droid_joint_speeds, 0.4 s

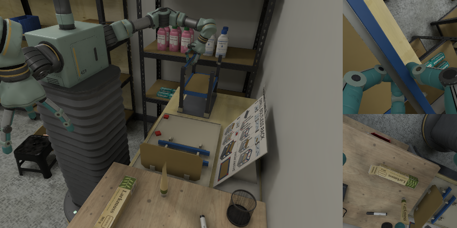R joints 139 82 -106 118 -134 155 64, 308 -438 418, 0 0 -100, 0 100 0, 142, tips 0 -82 147, 71 41 147, -71 41 147. L joints 113 62 -124 68 -120 131 138, 416 539 283, -37 -5 -93, -93 -5 38, 7, tips 0 16 145, 5 -7 142, -6 -7 142. Torso joints 498. Base. Camera 798 -715 781, -31 77 -57, 92 39 3

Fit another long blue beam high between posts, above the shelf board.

[0.00, 0.00, 0.00, 0.00, 0.00, 0.00, 0.00, 0.00, 0.000, 0.000, 0.000, 0.000, 0.000, 0.000, 0.000, 0.000, 0.000, -0.06, 0.02, 0.04, 0.03, 0.02, -0.06, 0.05, 1.00, 0.000, 0.000, 0.000, 0.000, 0.000, 0.000, 0.000, 0.000, 0.000, 0.000, 0.000, 0.000, 0.000]
